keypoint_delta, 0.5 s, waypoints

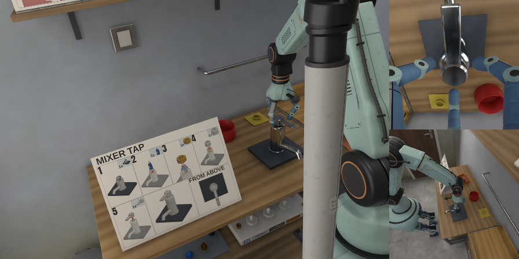R 256 605 925, 1 100 -2, -99 2 15, 60, tips 0 -38 146, 32 19 146, -33 19 146. Base. Camera 777, -6 56 83, 99 11 0

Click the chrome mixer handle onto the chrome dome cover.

R523423446502502504493500505t500500500i500500500m500500500
